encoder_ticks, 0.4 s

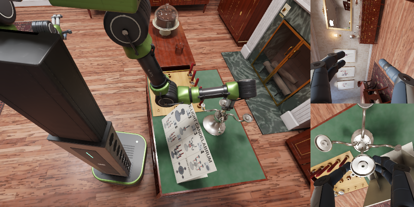R joints 86 15 94 40 -99 108, 183 -698 1065, 0 -1 -100, -100 7 0, 48, tips 0 -33 145, 12 32 146, -12 34 147. L joints 14 -19 140 0 -81 0, 501 325 1233, 95 24 -18, -17 -4 -98, 80, tips 0 49 146, 12 -48 147, -12 -48 147. Torso joints 824. Base. Camera -347 -345 1817, 53 5 -85, 12 -99 2
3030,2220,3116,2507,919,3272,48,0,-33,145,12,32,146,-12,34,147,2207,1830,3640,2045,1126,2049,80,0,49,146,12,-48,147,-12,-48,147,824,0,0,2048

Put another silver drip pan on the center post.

3030,2272,3021,2493,937,3252,33,0,-14,140,12,18,143,-12,17,143,2207,1830,3640,2045,1125,2048,80,0,49,146,12,-48,146,-12,-48,146,824,0,0,2048
